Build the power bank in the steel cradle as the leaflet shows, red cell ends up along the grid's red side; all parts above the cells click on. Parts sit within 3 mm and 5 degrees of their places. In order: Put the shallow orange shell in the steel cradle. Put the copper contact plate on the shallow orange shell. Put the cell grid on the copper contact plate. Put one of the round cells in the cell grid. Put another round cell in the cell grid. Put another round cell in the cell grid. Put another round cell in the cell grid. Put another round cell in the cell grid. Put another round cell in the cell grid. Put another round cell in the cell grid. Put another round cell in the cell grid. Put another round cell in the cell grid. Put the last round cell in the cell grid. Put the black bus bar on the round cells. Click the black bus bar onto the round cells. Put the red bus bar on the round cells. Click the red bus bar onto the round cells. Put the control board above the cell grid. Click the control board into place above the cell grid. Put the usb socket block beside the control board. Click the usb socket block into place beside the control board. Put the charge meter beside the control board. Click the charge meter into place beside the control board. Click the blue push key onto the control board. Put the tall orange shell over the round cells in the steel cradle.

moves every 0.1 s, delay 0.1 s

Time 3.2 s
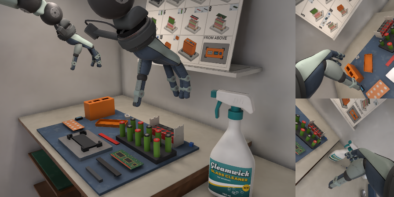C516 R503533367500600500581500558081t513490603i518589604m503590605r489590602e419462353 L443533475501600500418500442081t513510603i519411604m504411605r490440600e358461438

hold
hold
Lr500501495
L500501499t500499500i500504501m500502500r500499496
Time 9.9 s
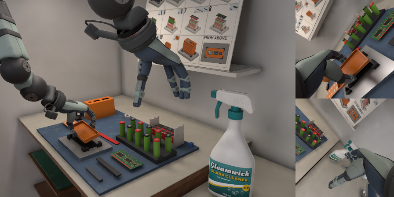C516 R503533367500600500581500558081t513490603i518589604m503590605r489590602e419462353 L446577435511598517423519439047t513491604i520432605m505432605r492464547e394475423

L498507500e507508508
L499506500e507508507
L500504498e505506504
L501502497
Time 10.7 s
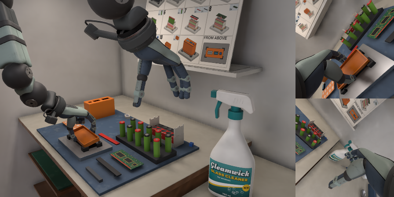C516 R503533367500600500581500558081t513490603i518589604m503590605r489590602e419462353 L446581435515598513423520439047t512491604i520432605m505432605r492464547e397480429

L497500498496500504500
L500501500493501508500
L500502501492501509500i499512499m501513498e490498519
L500502501492500509500
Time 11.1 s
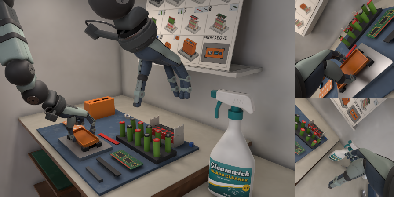C516 R503533367500600500581500558081t513490603i518589604m503590605r489590602e419462353 L446582435507600506422509438047t512491604i520432605m505432605r492464547e393478435

L500502501
L500503500
hold
hold
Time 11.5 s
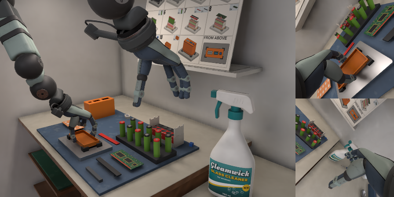C516 R503533367500600500581500558081t513490603i518589604m503590605r489590602e419462353 L446583436501600501422501438047t513491604i520432605m506432606r492464547e393479437

hold
Lt501483498i499509499m499509498
Lt500494500i500503500m500503500
Lt500501500i500499500m500499500
hold
Li500499500m500499500
Lt500501500i500499500m500499500
L499498500t500502500i500497500m500497500
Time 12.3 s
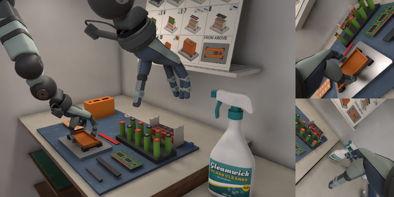C516 R503533367500600500581500558081t513490603i518589604m503590605r489590602e419462353 L446583435501600501422501438051t512493604i520430605m506430606r492464547e393479438

L499491500t500504500i500495500m500495500r500501502
L499485500t500502500i500496500m500496500r500502505
L498489500i500499500m500498500r500502506
Lr500501505
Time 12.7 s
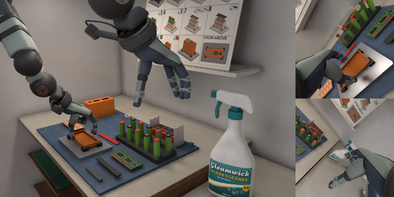C516 R503533367500600500581500558081t513490603i518589604m503590605r489590602e419462353 L446579435501600501422502438058t512496604i520426606m506426606r492466550e390476437

Lr500500504
Lt500499500
Lr500500502
Lt500501500i499497500m499505499
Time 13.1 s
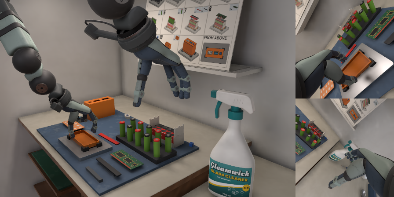C516 R503533367500600500581500558081t513490603i518589604m503590605r489590602e419462353 L446579436501600501422501438057t512496604i520426606m506426606r492466554e390476437

Lt500506500i497492500m498517492
Lt501512500i495488499m499534475
Lt500513499i494488498m500532462
Lt500510498m502520466
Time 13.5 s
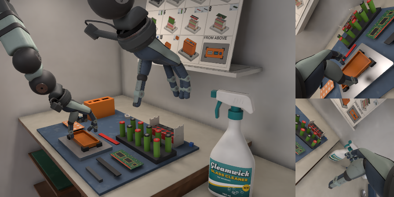C516 R503533367500600500581500558081t513490603i518589604m503590605r489590602e419462353 L446579436501600501422501438057t512501605i517419606m504444597r492466555e390476437

Lt500505499m501506480
hold
Li500499500m500500497
hold
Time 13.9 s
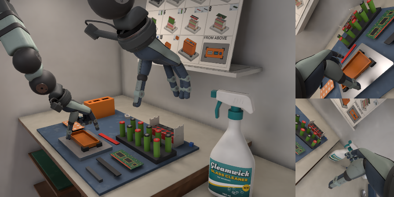C516 R503533367500600500581500558081t513490603i518589604m503590605r489590602e419462353 L446579436501600501422501438061t513511603i513412604m505463564r492466555e390476437

Lm500500499
hold
L498499501t500494502i500502501
L494500509t500491500i500505501
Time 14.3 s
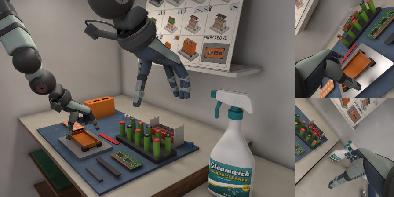C516 R503533367500600500581500558081t513490603i518589604m503590605r489590602e419462353 L446579436501600501422501438060t513510603i513411604m505463562r492466555e390476438

L488502520499500500500t500488496i500508501
L481503532t500488490i500510496
L475504541t500489487i499510491
L473504544t500495492i499510488
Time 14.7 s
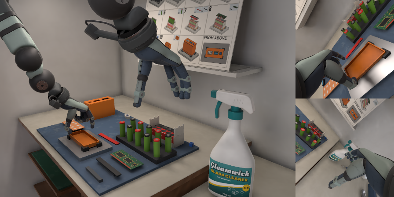C516 R503533367500600500581500558081t513490603i518589604m503590605r489590602e419462353 L439581449501600500422501438038t513494596i513424601m505463562r492466555e382477449

L473504544t500497495i500503494
L474504544t500498497i500503494
L475504542500500500500t500497499i500501501
L480503534t500493499i501507500m500500498r500500498
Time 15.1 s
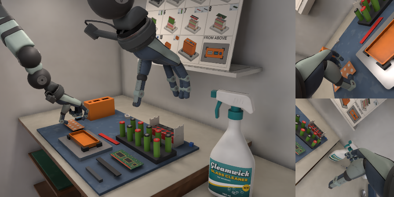C516 R503533368500600500581500558081t513490603i518589604m503590605r489590602e419462353 L430582467501600500422501437032t513491591i513429593m505463562r492466555e370479461

L485502523t499500500i500501500m500501500r500500501
L492500511500500500500t500496499i501506496m500500499r500500499
L498499502t500503500i500498497m500500501r500500501
hold
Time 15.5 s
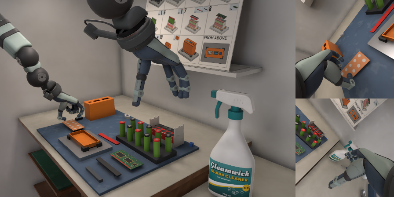C516 R503533368500600500581500558081t513490603i518589604m503590605r489590602e419462353 L425583477501600500422501438026t512488591i513434592m505464562r492466555e359482469

hold
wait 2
L500499499
hold
hold
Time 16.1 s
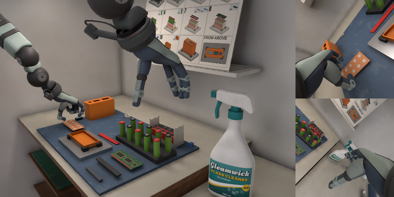C516 R503533368500600500581500558081t513490603i518589604m503590605r489590602e419462353 L425583476501600500422501437031t513490591i513431591m505463562r492466555e359482468

hold
L499503499
L500508499
L500510499
L500510499
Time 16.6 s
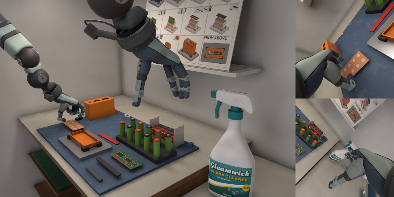C516 R503533368500600500581500558081t513490603i518589604m503590605r489590602e419462353 L425585476501600500422501437031t513490591i513431591m505463562r492466555e361483469

L499509499
L499507499i500502500
L499504499t501496499i501505500
L499503499
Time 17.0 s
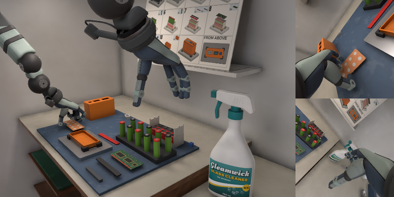C516 R503533368500600500581500558081t513490603i518589604m503590605r489590602e419462353 L425590476501600500422501437030t513490591i513432591m505463562r492466555e363486471

Li501505500
Lt500499500i500501500
Lt500497500i500503500m500500499r500500499
Lt500496500i500504499m500500497r500500497
L500500499i500505499
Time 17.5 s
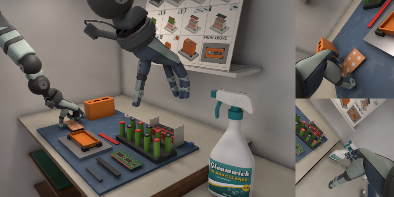C516 R503533368500600500581500558081t513490603i518589604m503590605r489590602e419462353 L425590476501600500422501437026t513488590i513434591m505463562r492466555e363486471

L500497499m500500497
L499493499m500500497r500500498
L500489498e495496498
L501485497501500500500
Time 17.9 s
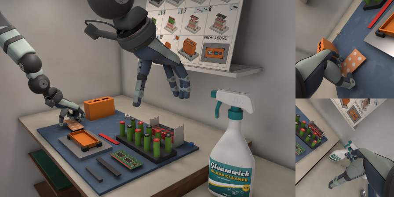C516 R503533368500600500581500558081t513490603i518589604m503590605r489590602e419462353 L425588476501600500422501437026t513488591i513435591m505463558r492466552e362485470

L503481491503500500500t500495499m500500497r500500498
L507479484504501501500
L515481473504501501500
L520484463505500500500m500499498r500499498
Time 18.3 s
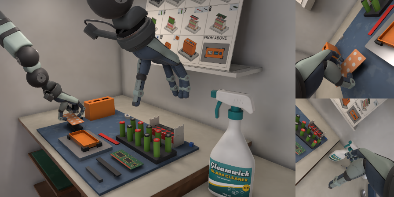C516 R503533368500600500581500558081t513490603i518589604m503590605r489590602e419462353 L427581473501600503422503438026t513487591i513435591m505463555r492466550e363480465

L522490459506500500500
L523494458505500500500
L522498457505500500500
L521499459505500500500r500499499
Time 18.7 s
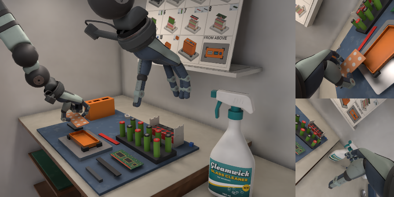C516 R503533367500600500581500558081t513490603i518589604m503590605r489590602e419462353 L437577453501599512421508439026t513487591i513435591m505462553r492465548e384473441

L519501465504500500500
L515503471504500500500
L509506481
L505507489501501500500
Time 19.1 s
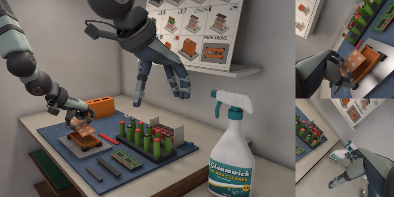C516 R503533367500600500581500558081t513490603i518589604m503590605r489590602e419462353 L445578438500598518421512440026t513487591i513435591m505462553r492464547e394476426

L501505495
Le503504502
hold
hold
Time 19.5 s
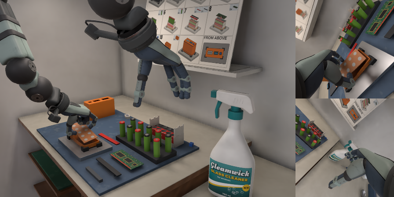C516 R503533367500600500581500558081t513490603i518589604m503590605r489590602e419462353 L445580436500598519421512440026t513487591i513435591m505462553r492464547e395477425

hold
hold
L499499501
L499499502
hold
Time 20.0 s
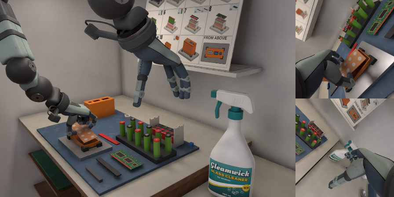C516 R503533367500600500581500558081t513490603i518589604m503590605r489590602e419462353 L445580436500598519421512440026t513487591i513435591m505462553r492464547e395477426

hold
L498499500
L498499500501499500500
L499501500500499499500
L500503499497500498500
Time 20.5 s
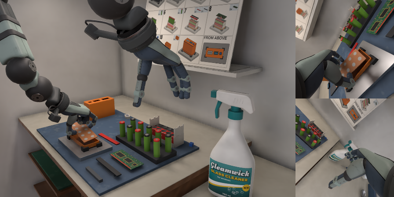C516 R503533367500600500581500558081t513490603i518589604m503590605r489590602e419462353 L445580436501598519421512440026t513487591i513435591m505462553r492464547e395477425

L499505500496500498500
L498505500
L498504499
L497502498
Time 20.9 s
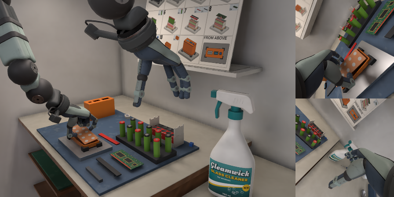C516 R503533368500600500581500558081t513490603i518589604m503590605r489590602e419462353 L445582436502599515421511439026t513487591i513435591m505462553r492464547e396478427

L497501498498499503500
L499502499494499508500
L501503500493499508500
L501504500496499504500
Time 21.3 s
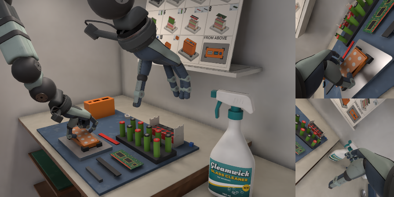C516 R503533367500600500581500558081t513490603i518589604m503590605r489590602e419462353 L445583435495599510422502438026t513487591i513435591m505462553r492464547e395478430

L500503500t500498500i501502500
Lt501500500i500500501
Lt500501500i500499500
hold
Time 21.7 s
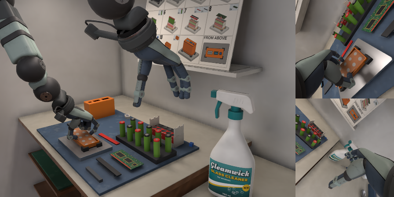C516 R503533367500600500581500558081t513490603i518589604m503590605r489590602e419462353 L446584435492599508422499437026t513487591i513435592m505462553r492464547e396479431

Lt500502500i500498500
Lt499503500i499496500m500501503r500501503
Lm500501505r500501504
Lr500501504
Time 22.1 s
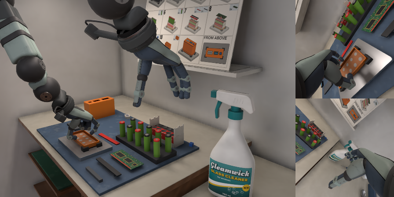C516 R503533367500600500581500558081t513490603i518589604m503590605r489590602e419462353 L446584435493599508422499437030t513490591i513432592m505463555r492465549e396479431

Lm500500504r500501503
Lm500500503r500501503
Lm500500503r500501503
Lm500500503r500500503
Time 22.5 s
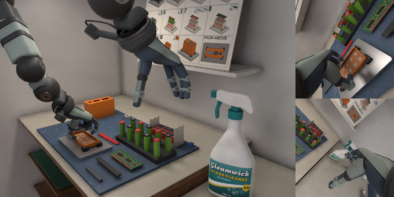C516 R503533367500600500581500558081t513490603i518589604m503590605r489590602e419462353 L446584435492599508422499437031t512491591i513430592m505463560r492466553e396479431

hold
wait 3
R499500501
R502503505498498499500
R505506510496497499500e508503503
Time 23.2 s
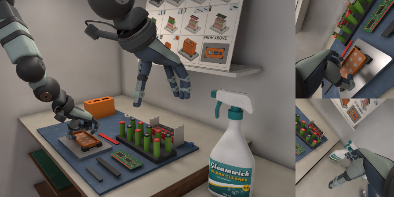C516 R504534368500600499580501559081t513490603i518589604m503590605r489590602e420463354 L445584435493599508422499437031t512491591i513430592m505463562r492466555e396479431

R508509515495496498500e511503502
R510513521494494498500e514505505
R512516527493492497500e517508507
R513518534493491496500e519509508
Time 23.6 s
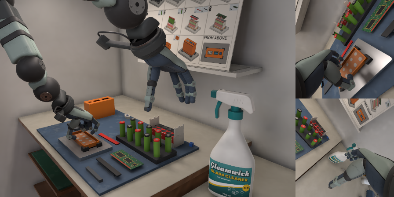C516 R508539375503600491576504565081t513490603i518589604m503590605r489590602e424464355 L446584435493599508422499437031t512491591i513430592m505463562r492466555e396479431

R512520540494490495500e521510509
R510521546495489495500e522512510
R507521552496489494500e523515510
R503519556498490494500e523516510
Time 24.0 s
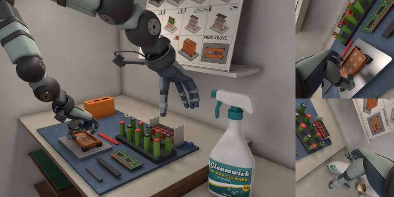C516 R515549397513598482564506577081t513490603i518589604m503590605r489590602e435470359 L446584435492599508422499437031t512491591i513430592m505463562r492466555e396479431

R499517558500491495500e523518510
R496514558502493495500e524520510
R493510556503495496500e523521510
R492505552505497497500e522522509
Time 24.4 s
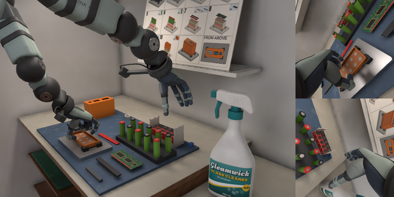C516 R516556420520597485556501583081t513490603i518589604m503590605r489590602e443476362 L446584436492599508422499437031t512491591i513430592m505463562r492466555e396479431

R491502545506499499500e521522508
R491500538507502501500e520522507
R493498530507504503500e518522506
R495497521506505504500e517522505
